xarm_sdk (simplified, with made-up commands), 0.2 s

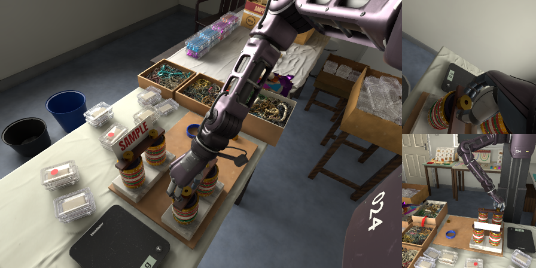R 350 -146 177, 1 0 -100, 42 91 0, 33, tips 13 16 105, 20 62 105, 5 62 105, -9 34 52, -18 33 47. Base. Camera 222 107 693, 26 -63 -73, -89 -46 8
arm.set_servo_cartesian([350.1, -146.1, 177.1, 179.9, 0.6, 155.2])
arm.set_gripper_position(350)
arm.move_thumb(13.2, 16.3, 104.7)
arm.move_index(20.5, 61.8, 105.4)
arm.move_middle(5.4, 62.4, 105.5)
arm.move_ring(-8.7, 34.1, 51.9)
arm.move_little(-18.4, 33.4, 46.5)
base.move(0.0, 0.0, 0.0)

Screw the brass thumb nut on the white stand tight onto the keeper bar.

arm.set_servo_cartesian([350.7, -145.7, 177.5, 179.8, 0.2, 184.0])
arm.set_gripper_position(346)
arm.move_thumb(13.1, 16.8, 104.8)
arm.move_index(20.5, 61.5, 105.4)
arm.move_ring(-8.7, 34.4, 53.9)
arm.move_little(-17.9, 33.3, 47.2)
base.move(0.2, 0.1, 0.0)
